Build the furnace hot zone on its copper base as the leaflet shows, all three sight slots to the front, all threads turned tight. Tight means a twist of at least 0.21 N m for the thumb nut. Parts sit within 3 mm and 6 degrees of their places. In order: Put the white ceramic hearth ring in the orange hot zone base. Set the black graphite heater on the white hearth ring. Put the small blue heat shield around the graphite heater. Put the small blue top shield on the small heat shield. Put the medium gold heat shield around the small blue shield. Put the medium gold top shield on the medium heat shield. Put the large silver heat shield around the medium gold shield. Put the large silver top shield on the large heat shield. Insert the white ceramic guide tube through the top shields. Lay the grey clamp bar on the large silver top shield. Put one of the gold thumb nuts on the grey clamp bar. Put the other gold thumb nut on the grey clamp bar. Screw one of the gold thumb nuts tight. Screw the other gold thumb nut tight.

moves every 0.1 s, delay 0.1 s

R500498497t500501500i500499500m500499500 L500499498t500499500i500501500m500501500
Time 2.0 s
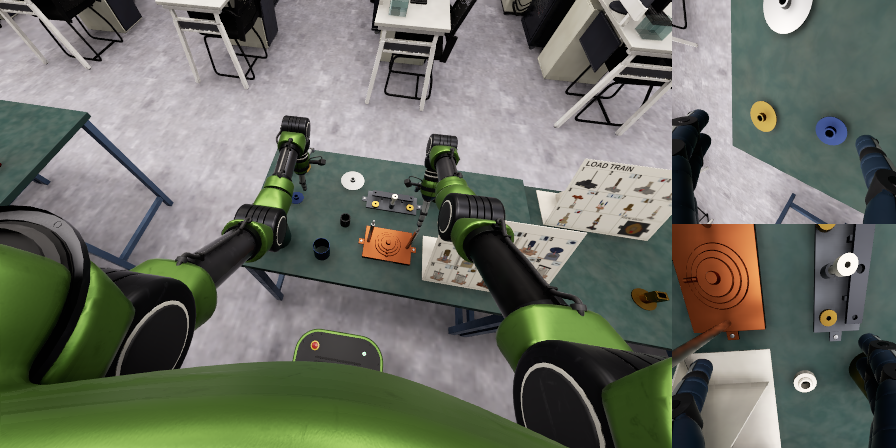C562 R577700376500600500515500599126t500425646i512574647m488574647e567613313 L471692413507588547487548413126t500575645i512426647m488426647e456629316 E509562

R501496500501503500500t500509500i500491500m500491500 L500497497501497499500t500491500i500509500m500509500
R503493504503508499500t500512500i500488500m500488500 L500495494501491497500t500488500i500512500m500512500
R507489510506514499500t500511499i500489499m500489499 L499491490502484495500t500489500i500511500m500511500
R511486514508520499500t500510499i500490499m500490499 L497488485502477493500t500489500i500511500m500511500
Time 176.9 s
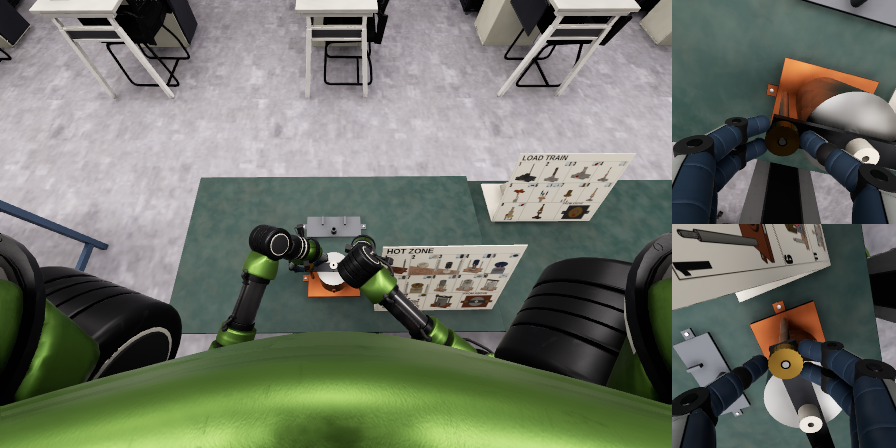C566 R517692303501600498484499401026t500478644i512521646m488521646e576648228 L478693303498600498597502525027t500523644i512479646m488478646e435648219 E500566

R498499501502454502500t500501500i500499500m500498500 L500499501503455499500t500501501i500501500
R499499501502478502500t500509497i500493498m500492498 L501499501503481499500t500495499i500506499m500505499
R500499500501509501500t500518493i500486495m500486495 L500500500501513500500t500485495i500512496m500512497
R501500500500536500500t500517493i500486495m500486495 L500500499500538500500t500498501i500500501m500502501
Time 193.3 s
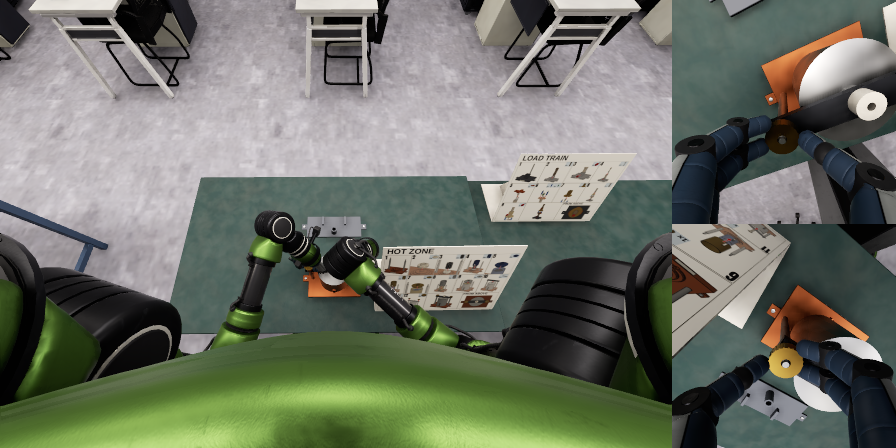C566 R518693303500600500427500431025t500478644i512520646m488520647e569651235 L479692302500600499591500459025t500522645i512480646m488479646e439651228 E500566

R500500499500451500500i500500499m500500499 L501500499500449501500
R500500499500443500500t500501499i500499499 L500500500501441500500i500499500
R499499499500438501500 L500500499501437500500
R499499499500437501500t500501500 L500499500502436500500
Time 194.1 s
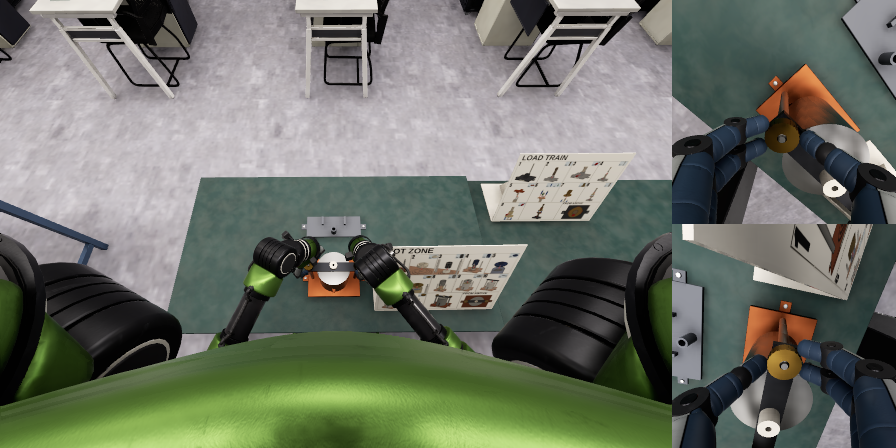C566 R517693303501600499538499407024t500478644i512520646m488520646e577646221 L478692303500600499569501572025t500521644i512479646m488479646e428645215 E500566

R500499500500531500500t500520492i500485495m500485495 L500500499501534500500t500492498i500507498m500507498
R501499500500551500500t500517493 L500500499500553500500t500486495i500512496m500511496
R501499500501565500500m500486495 L501500499500565499500
R501499500502571500500t500516495i500489497m500487496 L501499499500571499500t500486495i500510497m500509497
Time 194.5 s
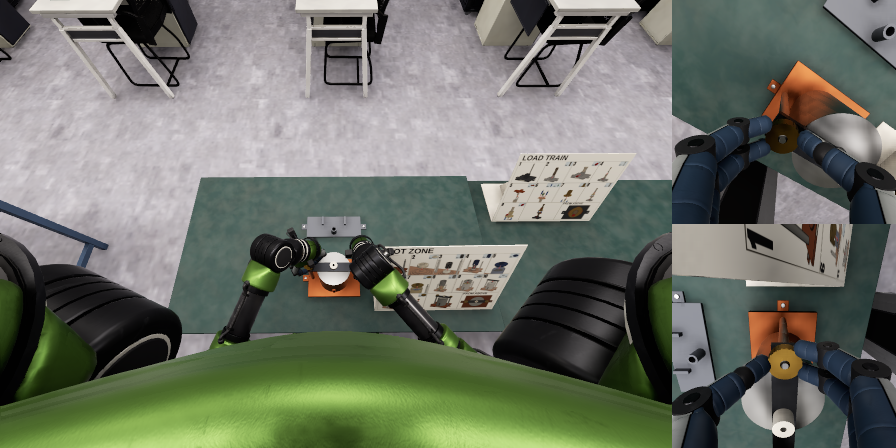C566 R517693303500600498492498400020t500480644i512517645m488518646e577647226 L478693302498600499595502531021t500520644i512481646m488482646e433647217 E500566

R500499499502574499500t500514495i500490497m500488496 L501499499500575498500t500487496m500508498
R500499499501570499500t500513495i500491497 L500499499499570499500t500488496i500509498
R501499499501549499500t500512496i500491497m500489496 L500499499499549499500t500489496
R500498500500526499500t500511496i500493498m500490497 L500499500499526499500i500508498m500507498
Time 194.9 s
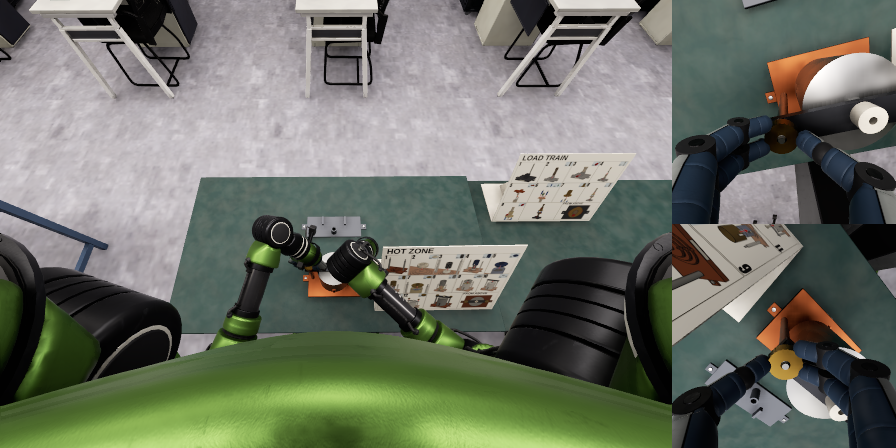C566 R518693302500600500425500434020t500481644i512516645m488520646e569651235 L479693302499600500590501456021t500519644i512481646m488481646e439651228 E500566

Rt500509497i500495499 Lt500491497i500507498
R498499501500503500500i500496499m500487496 L500499500499503500500t500492498m500506499
R498499502i500497499 Li500507498m500505499
Rt500508498i500498499m500488496 Lt500493498
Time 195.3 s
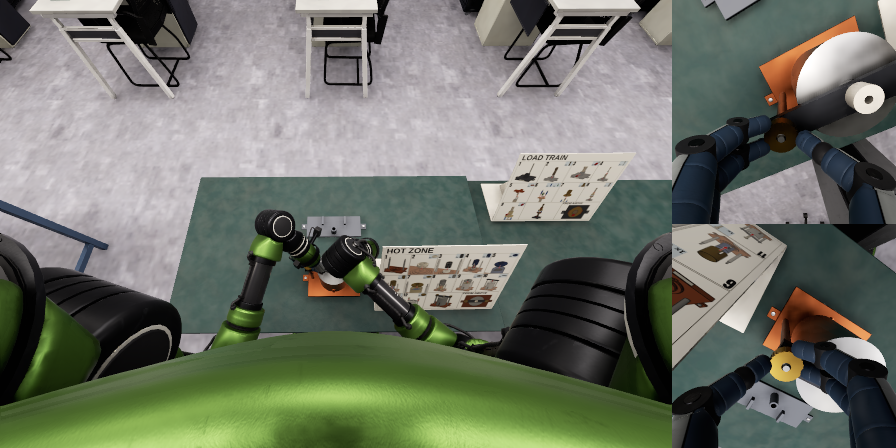C566 R518693303501600500419500441020t500480644i512515645m488520646e568651237 L478692302500600500586500448021t500519645i512480646m488481646e439651230 E500566

Rt500507498m500489497 Lt500494498i500506498m500504499
R498499502500498500500t500503499i500499500m500495499 L500500501500498500500t500497499i500503499m500502499
R498498503500495500500t500500499i500499500m500500501 L500500501500495500500t500501500i500501500m500500499
R497498504500486501500t500499500i500501500m500501500 L500501502500486500500t500502500i500499500m500499500
R497499504500474501500t500498500i500502500m500502500 L500501502500475500500t500503500i500497500m500497500
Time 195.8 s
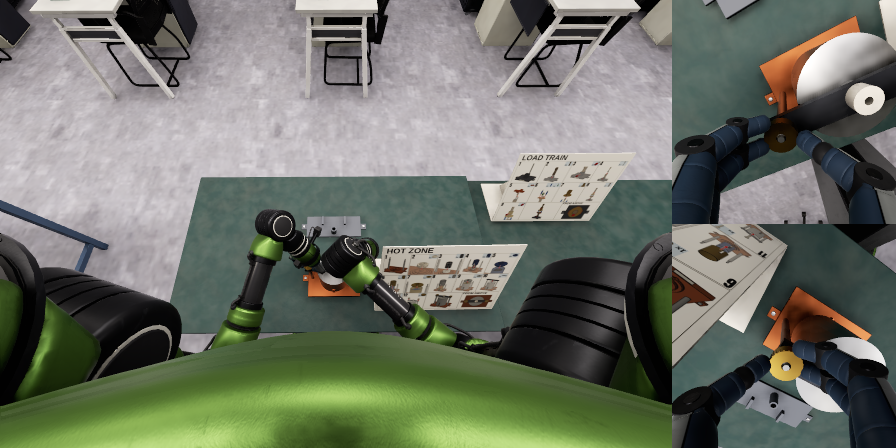C566 R518693303501600500421500438023t500479644i512517646m488522647e568651237 L478692302500600499587500451024t500520645i512480647m488480646e439651230 E500566

R498499503500461501500m500502499 L500501501500460501500
R498499502500449501500 L500500500500449501500
R499500500500442501500t500501500i500498499 L500500500501441501500m500499500
R499500500501438501500 L500499500501437500500t500501500i500499500m500499500
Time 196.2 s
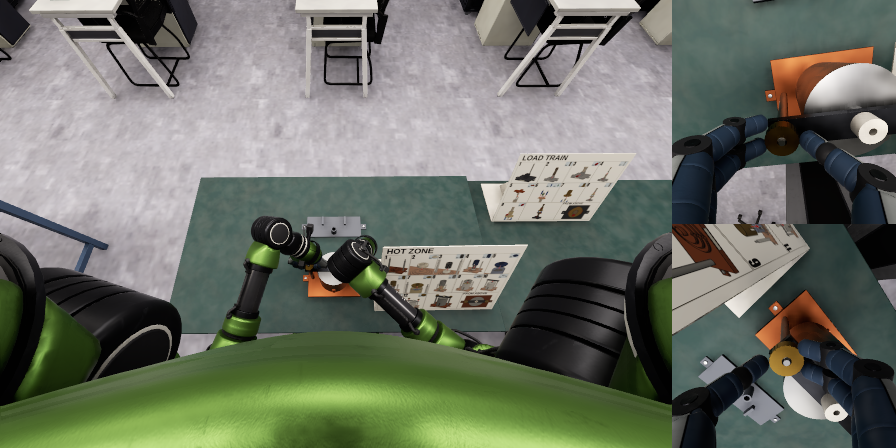C566 R517692303500600499456499410028t500478644i512522647m488523646e574649231 L479693303499600498600501496029t500523645i512477647m488477646e436649221 E500566

R499499500501437501500i500496498 L500499500502436500500t500502500
R499499500501437501500i500495498 L500499500502437500500t500502501
R499498501502452501500t500498501i500499500 L500499500502452500500t500501501i500501500
R499499502502476502500t500507498i500495499m500494499 L500499501502478499500t500494499i500506499m500505499
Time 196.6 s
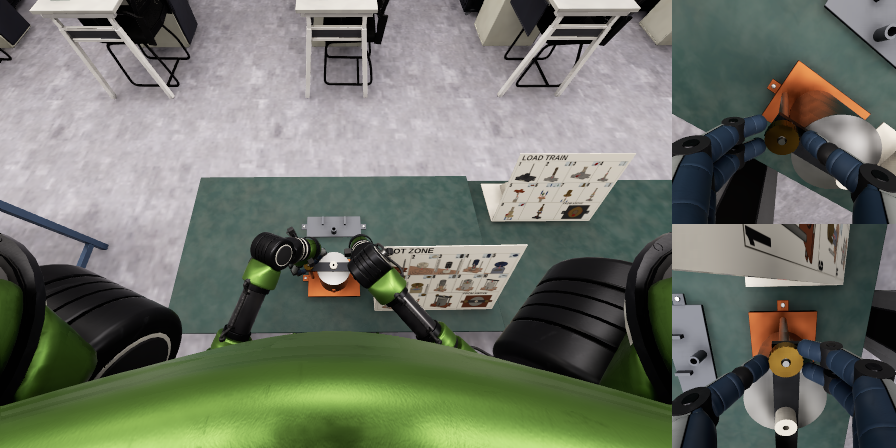C566 R517693303501600498527498404026t500478644i512520645m488524646e576646222 L478693303499600498577502564031t500525645i512476647m488477646e429646215 E500566

R499499501501506501500t500516494i500488496m500487496 L500500501502509499500t500497500i500503500m500503500
R500500500500534501500t500522490i500482493m500483494 L500500499501536500500t500494498i500504499m500504499
R501500500500553500500t500513495i500486496m500489497 L500500499500555500500t500488496i500510497m500509498
R501499500501566500500m500491498 L501500500500566500500t500486495m500510497
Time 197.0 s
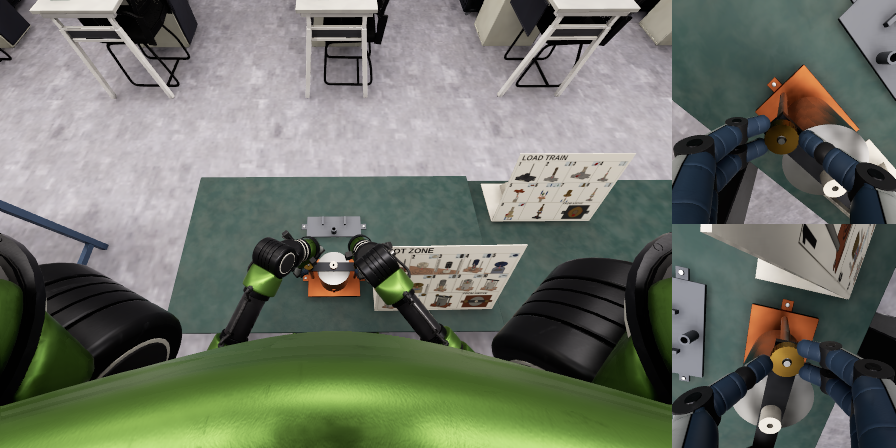C566 R517693304500600499519499402020t500482643i512519645m488519645e577647224 L478693303499600499584501555024t500521645i512480646m488480646e432646216 E500566

R501499500501572499500t500514495i500487496m500490497 L501499499499572499500i500509497
R499499500502576499500t500515494m500488496 L500499499499575498500i500507497
R496499501502569499500t500510497i500494498m500491497 L499499500499568498500t500493497i500506498m500505498
Rt500502499i500502500m500496499 L499499502499544498500t500499500i500504499m500501500
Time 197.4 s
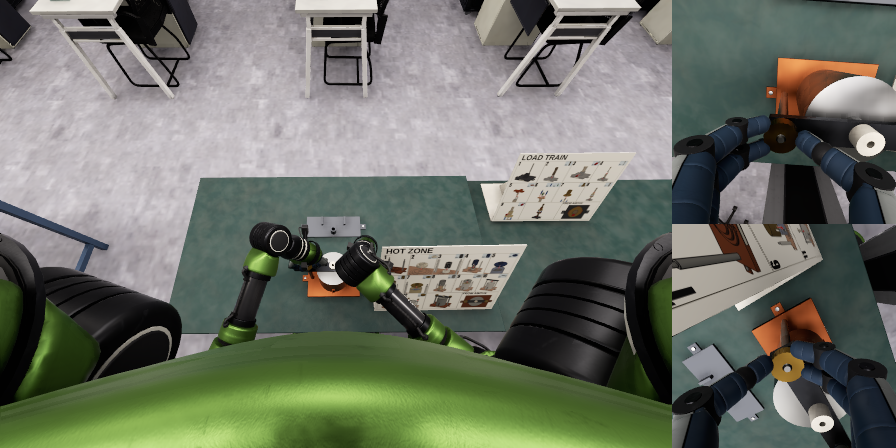C566 R518693303500600499442499419017t500483643i512512644m488522646e570650235 L478693302498600500597502477021t500518644i512479646m488482646e437650227 E500566

R494498504501516500500t500498501i500507502m500499500 L499499503499515499500t500503500i500502499m500498500
R494498505500489500500t500497500i500508502m500500499 L500499504499488500500t500504500i500501499m500497500
R496499504500470500500i500505501m500500499 L500500503500468500500m500498500
R498500502500455500500 L500500501500453500500t500501500
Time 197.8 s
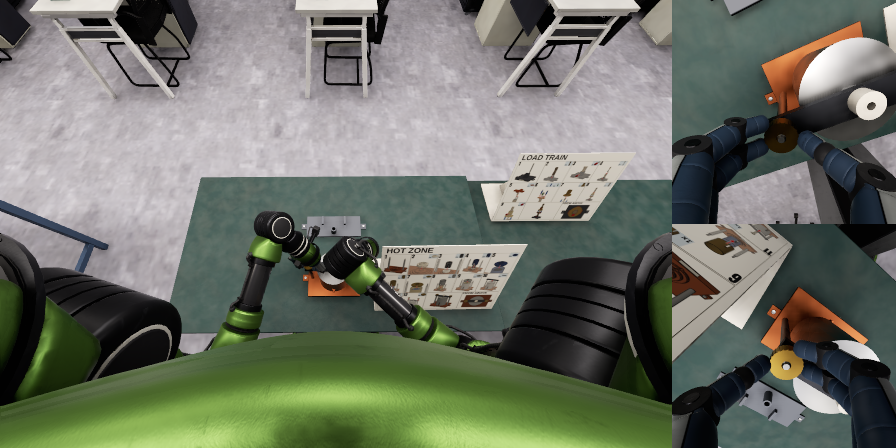C566 R517692303500600499429500429025t500479644i512520646m488522646e570651235 L479693303499600499592500461026t500522644i512479646m488479646e439650227 E500566

R499500500500445500500m500500501 L500500499500443500500
R500499499501440501500i500497499 L500499499501438501500
R500499499501438501500i500496498 L500499499501436501500
R500499500501438501500i500495498 L500499500502436500500
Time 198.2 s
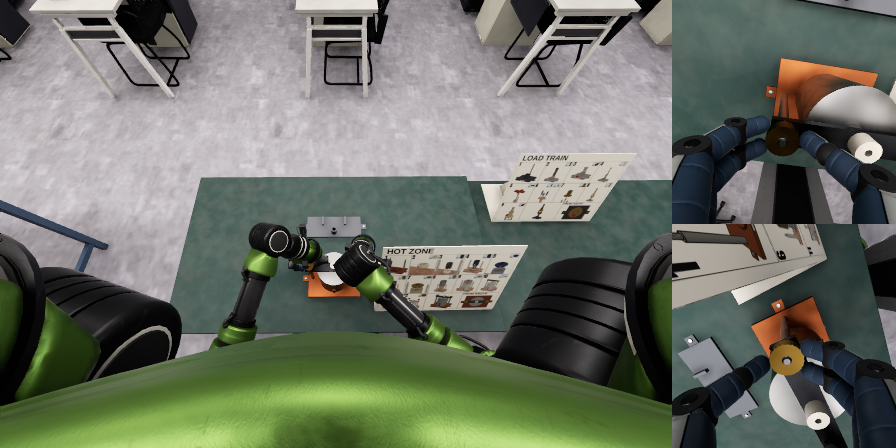C566 R517693304501600499476499403026t500479643i512522646m488523646e575649230 L478693303499600498599501516027t500523644i512479645m488478646e436648220 E500566

R499499501501444501500t500496502i500501500m500496500 L500499501502442500500t500498501i500502501m500503500
R499499501501463501500i500502501 L500499501502461499500m500503500
R499499501501484501500m500496500 L501499501502483499500t500498501i500503501m500503501
R500500501501501501500t500503499i500498500m500497499 L501500501502501500500t500497501i500499501m500499501
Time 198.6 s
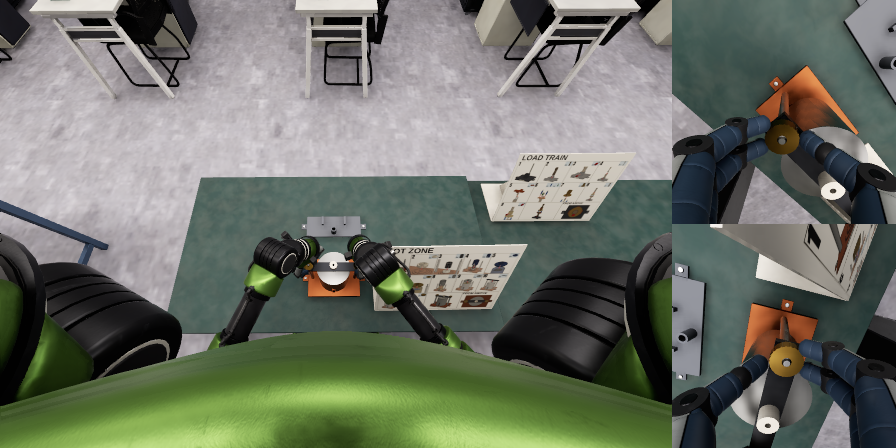C566 R516692304501600499538499408028t500476645i512522646m488521646e576646221 L478693303499600498568502573025t500522645i512480646m488479646e428645215 E500566

R501500501501512501500t500513495i500490497m500490496 L501500500501512500500t500496500i500499500m500499500
R501500501500518500500t500522492i500483495m500483494 L501500500500518500500t500495498i500505498m500505498
R500499501500519500500t500520492i500483494m500482493 L500500500500519500500t500487494i500514495m500514495
R500499501500514500500i500483494m500481493 L500500500500514500500t500480490i500520492m500520493
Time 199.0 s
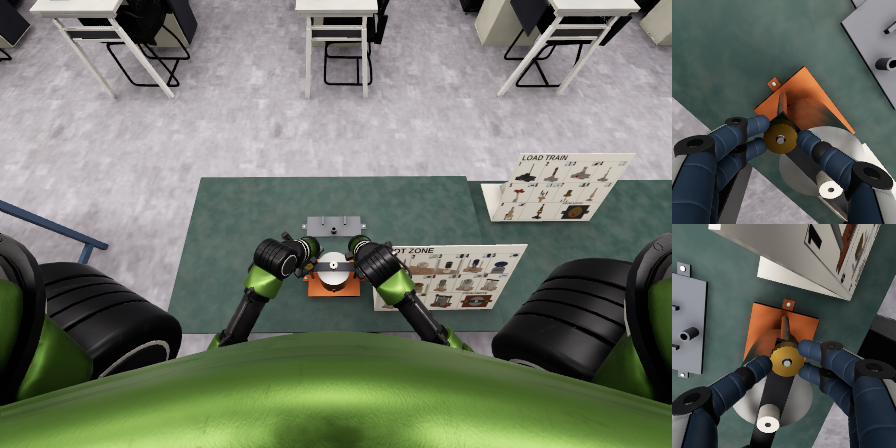C566 R517692304500600500529500404021t500482643i512520646m488520646e577646222 L478693303499600500575501566022t500519645i512480646m488479646e429645215 E500566

Rm500480493 Lt500479490i500520493
Lm500519493
hold
hold
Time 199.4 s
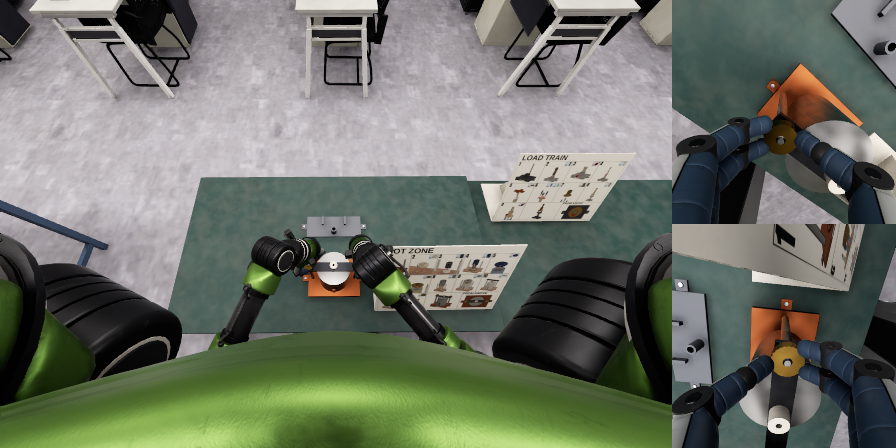C566 R517692304500600500521500402020t500483643i512520646m488519646e577646223 L478693303499600500581501559020t500518644i512482646m488481646e430646215 E500566

R500500499500507500500 L500499500500508500500
R501500498500514500500 L500499499500516500500
R501500498500519500500 L500499499500522500500
R501500499500521500500 L500499499500523499500
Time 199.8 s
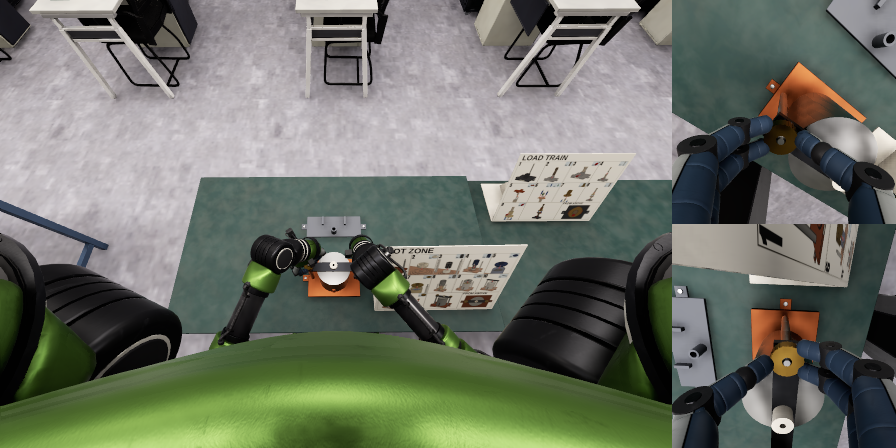C566 R517692303500600500512500401020t500482643i512519646m488519646e577646223 L478693303499600499586501551020t500518644i512482646m488481646e431646215 E500566

R500500499500522499500 L500499499500517499500
R500500499500521499500
R500500499500516499500 Li500520492m500516494
R500500499500509500500
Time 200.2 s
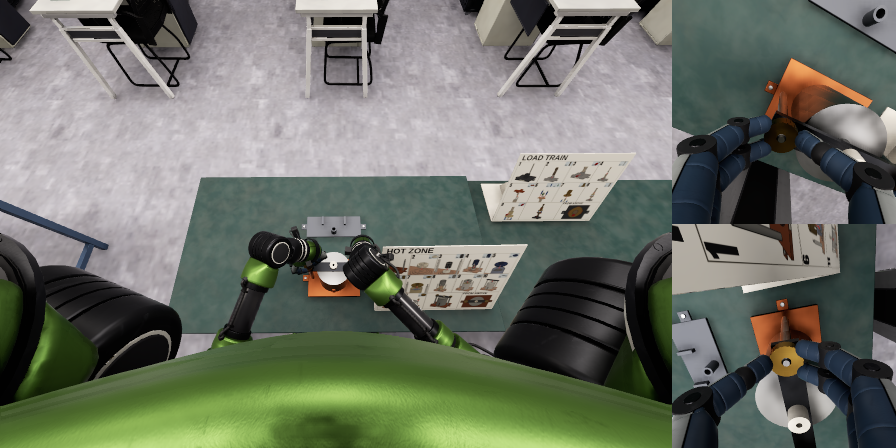C566 R517692303500600500487500401020t500481643i512518645m488518646e577648227 L479693303500600499594500535019t500518644i512481646m488482646e433647216 E500566

Rt500519492i500486495m500482493
hold
hold
R499500500500509500500 L499499501500499500500t500489496i500511496m500508497
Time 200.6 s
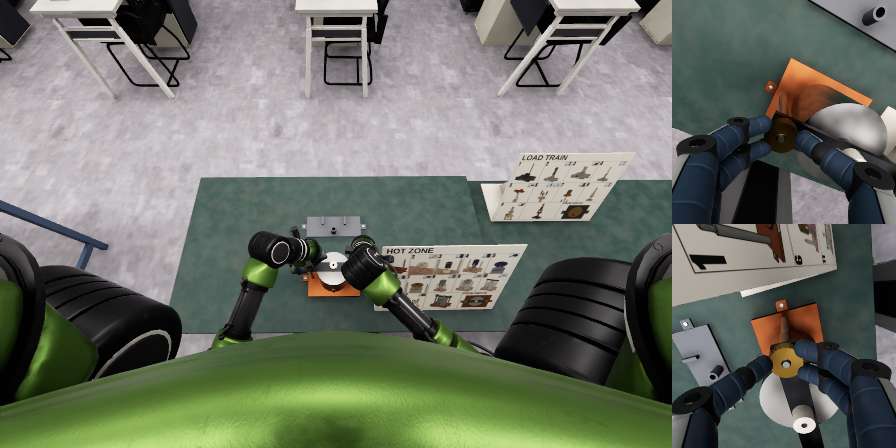C566 R517692303500600500484500401020t500481643i512517645m488519646e576648228 L478693303500600499594501535019t500518644i512481646m488482646e433647216 E500566

R499501499500517500500 L499499501500498500500t500499500i500501500m500501500
R499501499500525500500 L498499501500498500500t500501500i500499500m500499500
R499500500500527500500 L498499501500498500500t500503500i500498500m500498500
R498500500500521500500t500520492i500489496m500480492 L498500501500497500500t500503500i500497500m500497500
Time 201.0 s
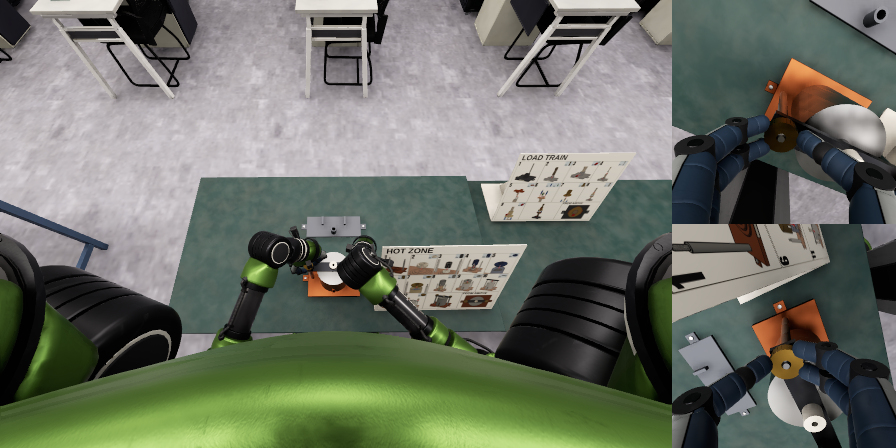C566 R517693303500600500462500407019t500481643i512515645m488520646e574649230 L478692303500600499593501537024t500521645i512478647m488480646e433647216 E500566

L499499501t500506500i500494500m500493500
Ri500492497m500478492 L499493500t500506501m500493500
L499485500500501500500
L499475499500503500500m500498500
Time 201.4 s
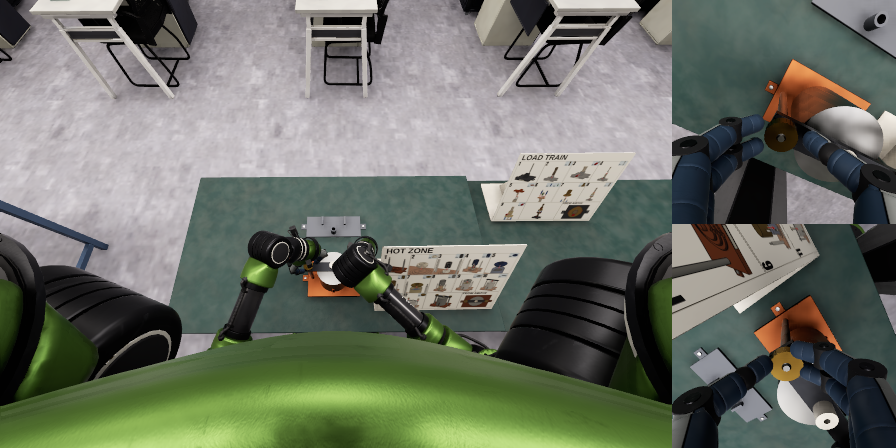C566 R518692303500600500454500411019t500482643i512514645m488521646e573649232 L478690303500600499592501539037t500527645i512473647m488473647e433647216 E500566

L497468498500504500500t500502500
L489466490
L480469481500502500500
L473478474
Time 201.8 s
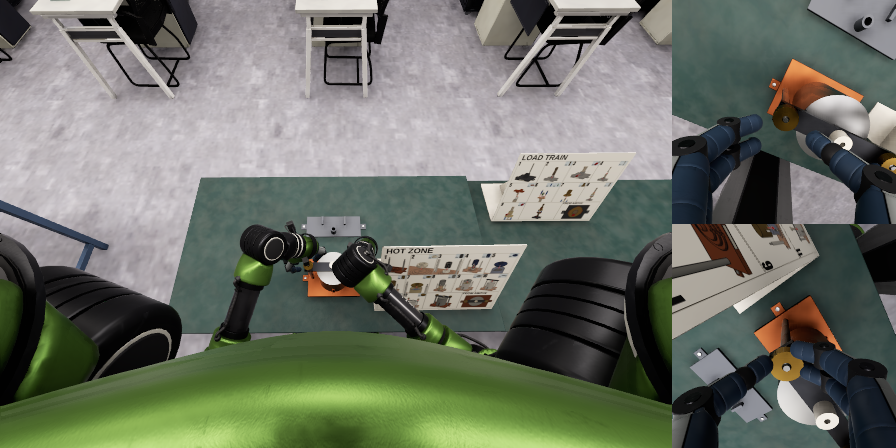C566 R518692303500600500454500411019t500482643i512514645m488521646e573649232 L475680300500600500593500536039t500529645i512473647m488472647e433646215 E500566

L471487472
L475493475
L480497481
L487499488
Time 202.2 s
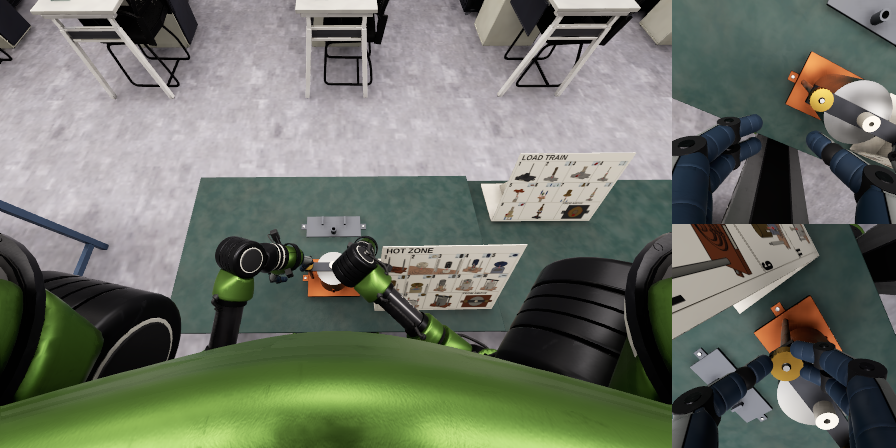C566 R518692303500600500454500411019t500482643i512514645m488521646e573649232 L467676292500600500594500535039t500529645i512473647m488472647e436641204 E500566

hold
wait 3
Ri500493498m500477491
hold
L497501501
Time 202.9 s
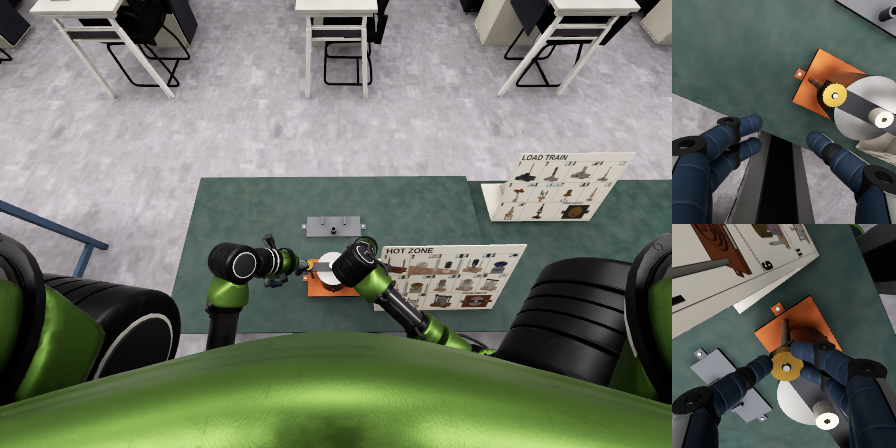C566 R518692303500600500454500411019t500482643i512514645m488521646e573649232 L466676290499600500594501535039t500529645i512473647m488472647e437640202 E500566

hold
hold
hold
R495500502500505500500
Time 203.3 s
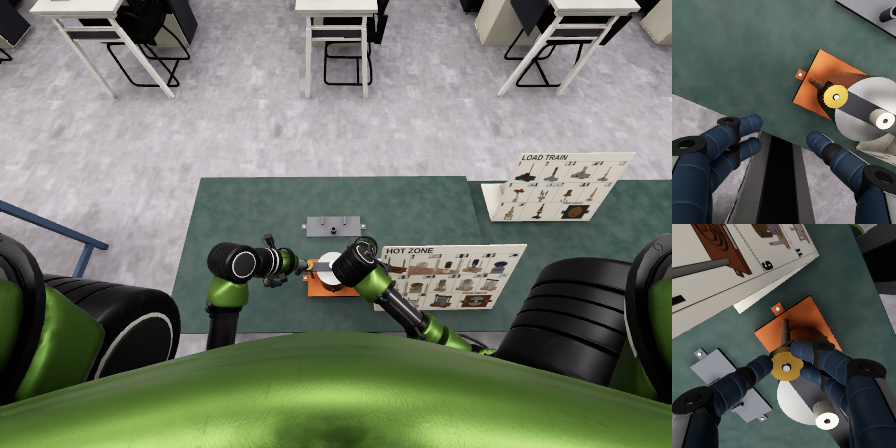C566 R518692303500600500454500411019t500482643i512514645m488521646e573649232 L465676291499600500594501535039t500529645i512473647m488472647e438641202 E500566

R494500502500510500500
R494500502500514500500
R494500502500515501500
R494500503500512501500
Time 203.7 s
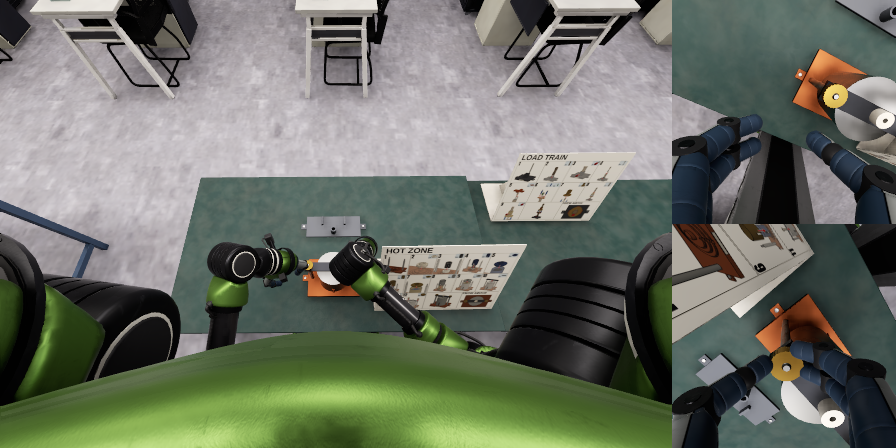C566 R517692303501600500443500418019t500481643i512515646m488520646e571650234 L465676291499600500594501535039t500529645i512473647m488472647e437641202 E500566

hold
hold
hold
R499500500500500500500
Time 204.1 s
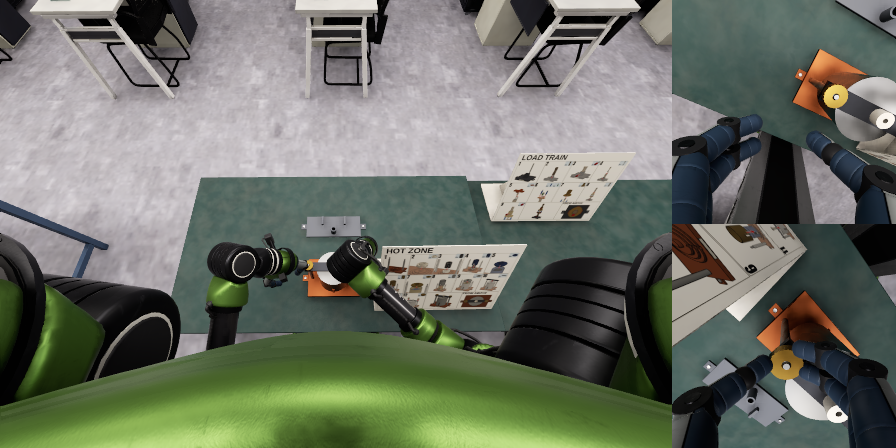C566 R517692303500600499439500421019t500481643i512516646m488520646e570650235 L465676291499600500594501535039t500529645i512473647m488472647e438641202 E500566

hold
hold
hold
R499500500500500500500
hold
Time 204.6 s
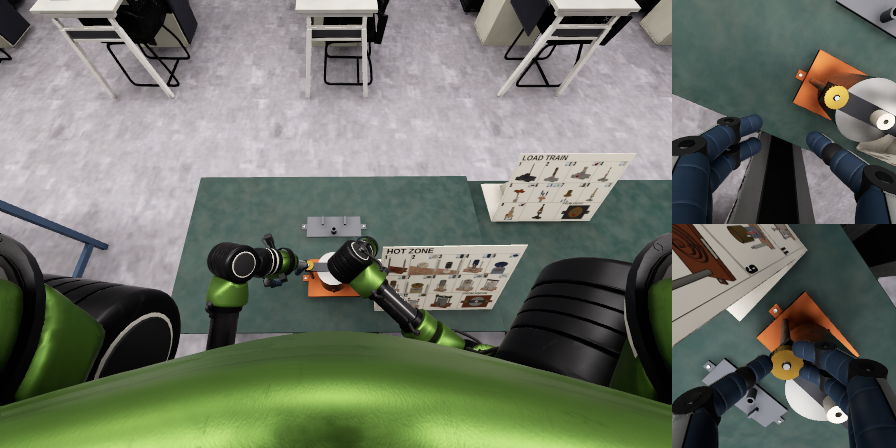C566 R518692303501600499439500420019t500481643i512516646m488520646e571650234 L465676290499600499594501535039t500529645i512473647m488472647e438641202 E500566

hold
R499500500
R500500500500500500500
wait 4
R497499501501500500500t500511496i500495498m500487496
R495499502501499501500t500501500i500499500m500499500
Rt500499500i500501500m500501500
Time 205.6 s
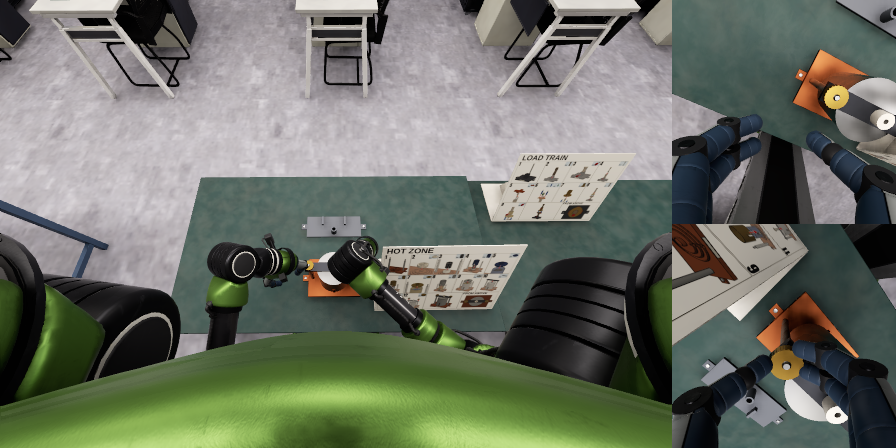C566 R518692303501600499440500420020t500481644i512516646m488520647e571650234 L465676290499600499594501535039t500529645i512473647m488472647e438641202 E500566

R496499502501498501500t500498500i500503500m500503500
Rt500497500i500503500m500504500
R497499502500497500500t500495500i500508500m500506500
R499495501500495500500t500493501i500508500
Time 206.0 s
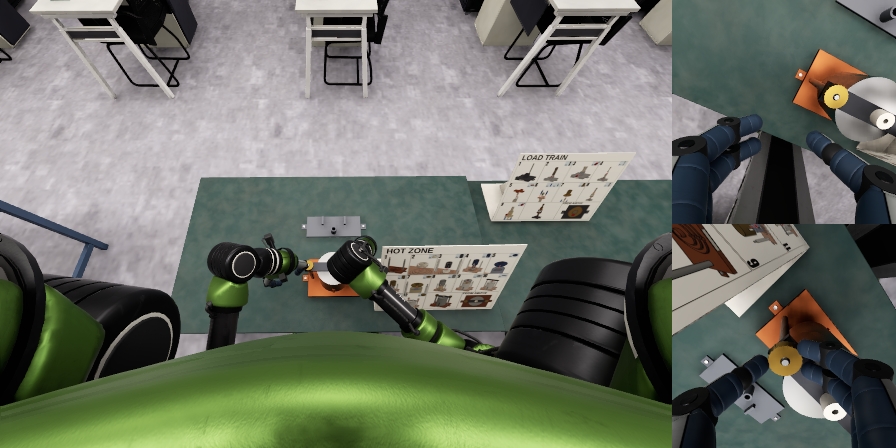C566 R517692304500600500442500418030t500476644i512522646m488524647e571650234 L466676290500600499594501535039t500529645i512473647m488472647e438641202 E500566

R500488500500493500500t500496501i500507500
R501480499500490500500t500498501i500503500
R502473498500488500500
R508467492500488500500t500499500
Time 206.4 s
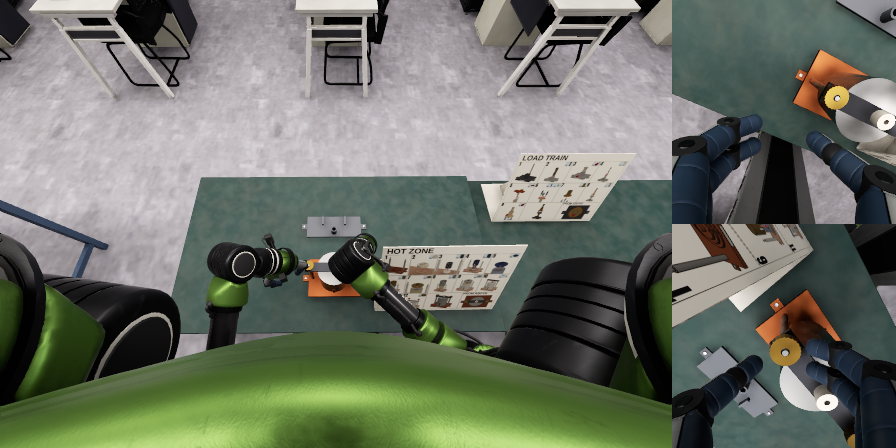C566 R517688304500600500450500414038t500472645i512528646m488527647e572650234 L466676290500600499594501535039t500529645i512473647m488472647e438641201 E500566

R515465485500490500500
R524473476500493500500
R529482471
R528491472
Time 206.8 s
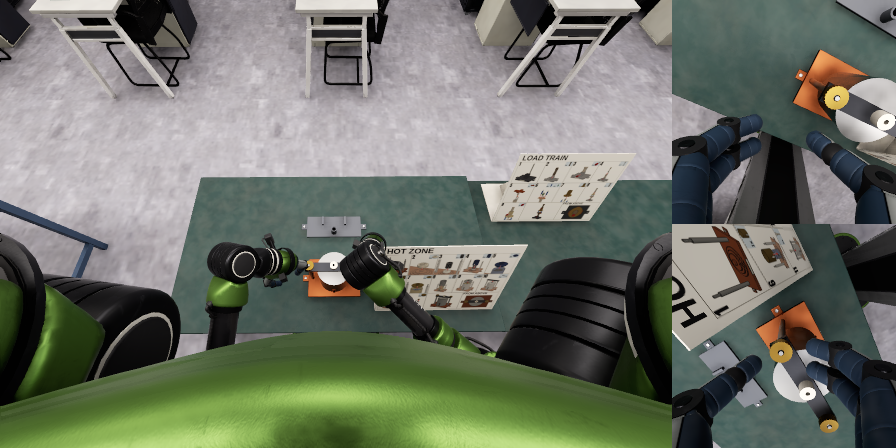C566 R523677297500600500460500408039t500471645i512528646m488527647e579647228 L466676290500600499594501535039t500529645i512473647m488472647e439641201 E500566

R523495478
R514498486
hold
hold
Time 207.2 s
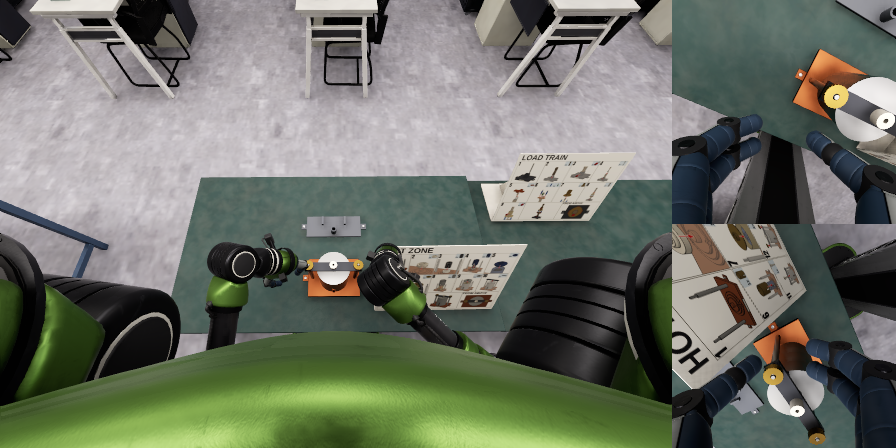C566 R529676292500600500460500408039t500471645i512528646m488527647e585644223 L465676291499600500594501535039t500529645i512473647m488472647e438641202 E500566

hold
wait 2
R500500500
hold
R499501501
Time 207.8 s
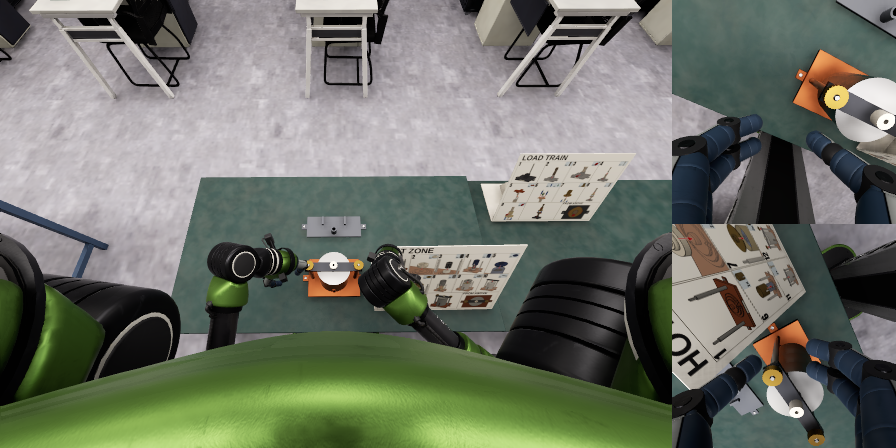C566 R529676291500600500460500408039t500471645i512528646m488527647e586644222 L465676291499600499594501535039t500529645i512473647m488472647e438641202 E500566

hold
hold
hold
hold
L506501506500496500500
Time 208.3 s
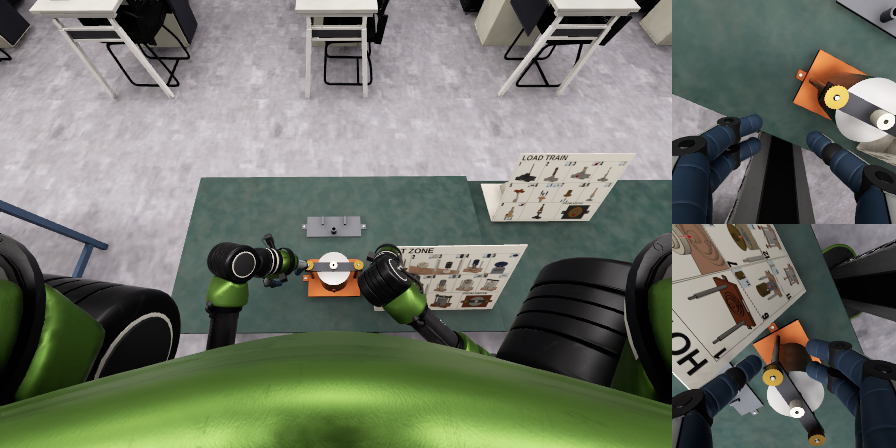C566 R529676292500600500460500408039t500471645i512528646m488527647e585644222 L466676290500600499594501535039t500529645i512473647m488472647e438641202 E500566

L513501513501491500500
L522503521501486500500
R500500500 L527505526500482499500
L529513527500480499500
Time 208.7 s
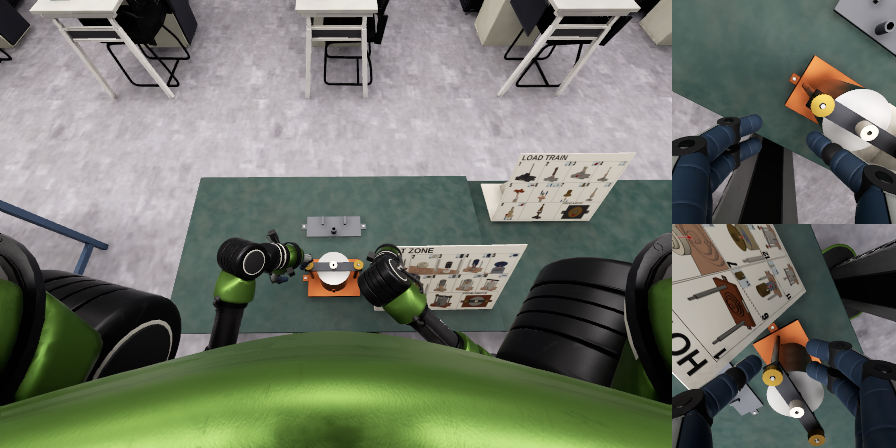C566 R529676292500600500460500408039t500471645i512528646m488527647e585644223 L471677296499600500588501548039t500529645i512473647m488472647e433643208 E500566

L526522524501479499500
L518530516501482500500
L509533508501486500500
L503530502
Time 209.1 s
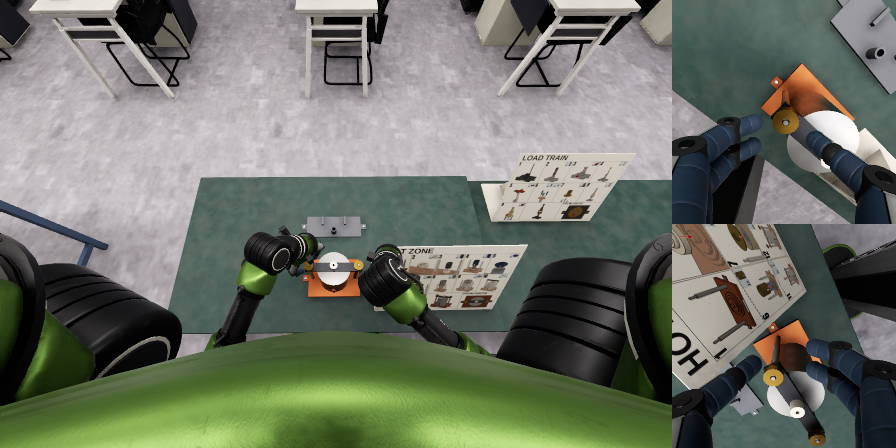C566 R529676291500600500460500408039t500471645i512528646m488527647e585644222 L478686303500600499576501566039t500529645i512473647m488472647e429646215 E500566

L500524499501496500500t500496500i500505500m500504500
L500515499t500488500i500512500m500512500
Lt500494500i500505500m500505500
Lt500493498i500506498m500506499
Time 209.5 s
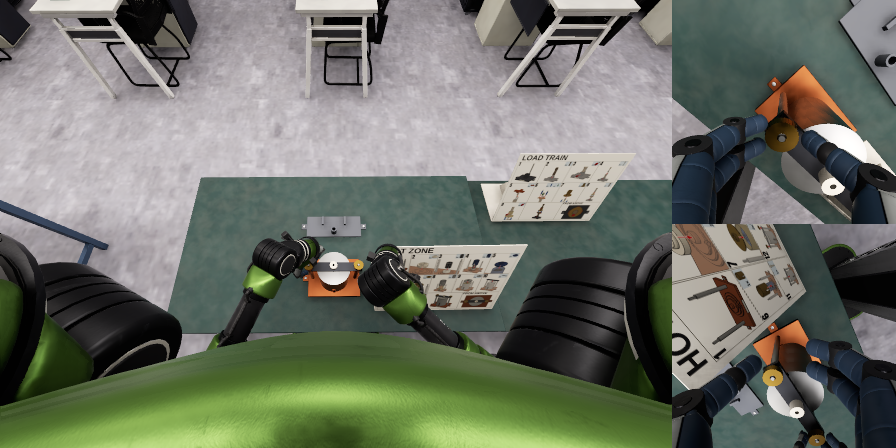C566 R529676292500600500460500408039t500471645i512528646m488527647e586644222 L478692303500600500573500568024t500521646i512479647m488479647e428645214 E500566

Lt500486494i500512495m500511496
Lt500478490i500519493m500518493
L500500500500501500500t500478490i500519493m500518493
L500499500500506500500i500519493m500518493
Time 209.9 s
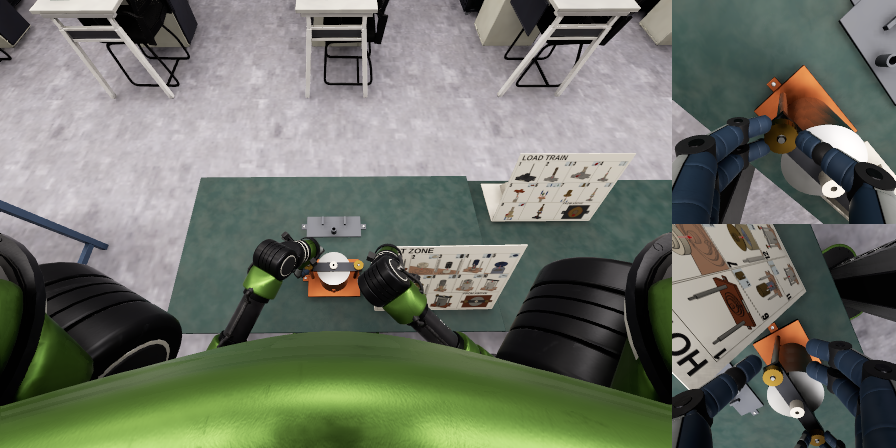C566 R529676291500600500460500408039t500471645i512528646m488527647e586644222 L478693303500600500573500568020t500518644i512481646m488481646e428645214 E500566

L500499500500512499500
L500499500500518499500
L500499500500523500500
L500499499500527500500
